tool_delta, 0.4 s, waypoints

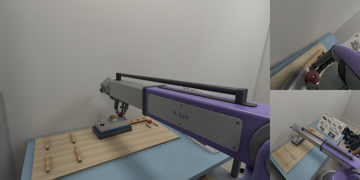R -77 367 912, 0 100 0, 70 0 71, 23, tips 14 28 122, 24 65 123, 6 66 123, -8 28 64, -17 31 56. Base. Camera 473, 1 23 97, 100 -4 0

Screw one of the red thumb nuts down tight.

R500500500500500492501t500499500i500501499m500501500r500500501l501500501 B500500500
